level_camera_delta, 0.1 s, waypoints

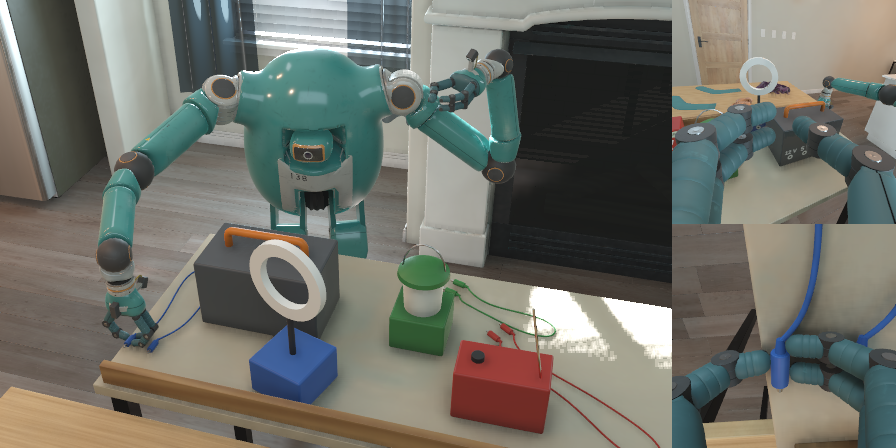R -488 1200 1333, 1 100 -3, 95 -2 -32, 11, tips 0 -18 129, 12 9 130, -12 11 130. L 215 798 1687, -69 7 -72, -72 -4 69, 13, tips 0 16 145, 12 -14 146, -12 -14 146. Base. Camera 2019, -2 56 83, 100 3 0

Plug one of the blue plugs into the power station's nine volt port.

R498504500500500500498t500503500i500496500m500498499 L499500499500500500501t500500500i500500500m500500500 B500500500
